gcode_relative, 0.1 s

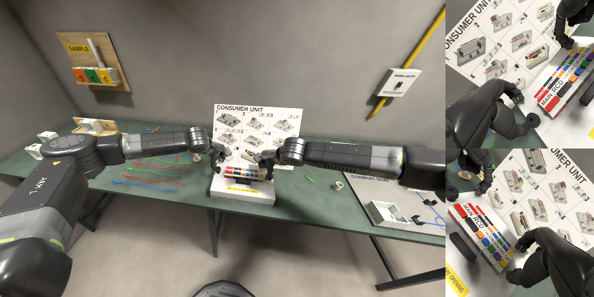R 539 -90 86, -1 0 -100, 95 31 -1, 47, tips 18 12 125, 24 74 125, 6 74 125, -10 40 66, -22 40 59. L 549 116 87, -1 0 -100, -95 31 0, 45, tips 10 -14 124, 24 -74 125, 6 -74 125, -10 -40 66, -21 -39 59. Base. Head 10 39. Camera 87 16 574, 75 13 -65, 17 -99 0

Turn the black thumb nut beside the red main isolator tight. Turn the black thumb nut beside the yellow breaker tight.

T1 G91 G1 X3.9 Y-3.3 Z-0.1 A0.0 B0.0 C0.0 S37.1
T1 M100 (thumb) -0.5 2.0 -0.1
T2 G91 G1 X0.3 Y-4.9 Z-0.1 A0.0 B0.0 C0.0 S38.4
T2 M100 (thumb) 0.9 -1.4 0.7
